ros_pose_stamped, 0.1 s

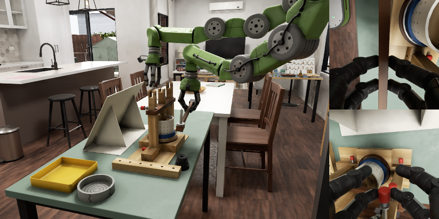R 704 -193 279, 0 26 -97, -3 -97 -26, 30, tips 18 -23 146, 18 23 147, -18 14 148, -18 -14 147. L 506 -153 175, 7 -6 -100, 100 5 7, 5, tips 19 10 146, 18 -12 146, -18 -12 146, -18 10 146. Base. Camera 259 948 479, 31 -91 -26, -95 -31 -2
right_pose: {position: {x: 0.7043, y: -0.1927, z: 0.2787}, orientation: {x: -0.991, y: 0.014, z: 0.002, w: 0.131}}
right_gripper: {position: 0.0301}
right_thumb: {thumb_x: 0.0185, thumb_y: -0.0231, thumb_z: 0.1461}
right_index: {index_x: 0.0184, index_y: 0.0230, index_z: 0.1467}
right_middle: {middle_x: -0.0184, middle_y: 0.0142, middle_z: 0.1475}
right_ring: {ring_x: -0.0184, ring_y: -0.0143, ring_z: 0.1473}
left_pose: {position: {x: 0.5055, y: -0.1528, z: 0.1750}, orientation: {x: 0.688, y: 0.724, z: 0.000, w: 0.047}}
left_gripper: {position: 0.0054}
left_thumb: {thumb_x: 0.0185, thumb_y: 0.0097, thumb_z: 0.1458}
left_index: {index_x: 0.0184, index_y: -0.0117, index_z: 0.1460}
left_middle: {middle_x: -0.0184, middle_y: -0.0115, middle_z: 0.1458}
left_ring: {ring_x: -0.0184, ring_y: 0.0098, ring_z: 0.1455}
base: {forward: 0.0000, left: 0.0000, turn_left: 0.000}

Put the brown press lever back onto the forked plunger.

right_pose: {position: {x: 0.7073, y: -0.1929, z: 0.2787}, orientation: {x: -0.991, y: 0.015, z: -0.002, w: 0.130}}
right_gripper: {position: 0.0305}
right_thumb: {thumb_x: 0.0185, thumb_y: -0.0233, thumb_z: 0.1461}
right_index: {index_x: 0.0184, index_y: 0.0233, index_z: 0.1467}
right_middle: {middle_x: -0.0184, middle_y: 0.0038, middle_z: 0.1438}
right_ring: {ring_x: -0.0184, ring_y: -0.0039, ring_z: 0.1439}
left_pose: {position: {x: 0.5278, y: -0.1456, z: 0.2314}, orientation: {x: 0.681, y: 0.730, z: 0.003, w: 0.064}}
left_gripper: {position: 0.0000}
left_thumb: {thumb_x: 0.0185, thumb_y: -0.0143, thumb_z: 0.1316}
left_index: {index_x: 0.0184, index_y: 0.0245, index_z: 0.1233}
left_middle: {middle_x: -0.0184, middle_y: 0.0247, middle_z: 0.1236}
left_ring: {ring_x: -0.0184, ring_y: -0.0243, ring_z: 0.1235}
base: {forward: -0.0001, left: -0.0002, turn_left: 0.000}
